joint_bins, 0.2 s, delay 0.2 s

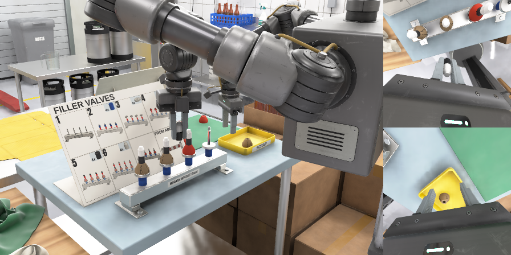R joints 98 37 -121 98 -63 3 96, 524 -312 75, 0 -1 -100, 80 -60 0, 60. L joints 113 18 -108 120 -70 13 150, 439 122 214, 0 1 -100, -66 -75 -1, 17. Torso joints 804. Base. Camera -142 911 615, 53 -77 -36, -83 -56 0

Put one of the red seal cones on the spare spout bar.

126 102 120 86 134 149 97 149 128 128 128 128 128 128 128 19 128 128 128 128
